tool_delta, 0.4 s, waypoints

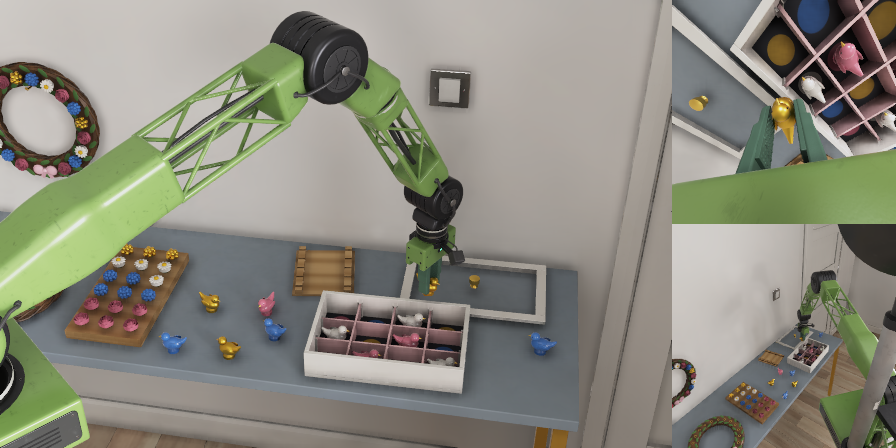R 175 1243 1590, 0 100 0, -65 0 -76, 25. Base. Camera 1339, -1 56 83, 100 2 0

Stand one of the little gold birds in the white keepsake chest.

R558510506500500443494 B500500500
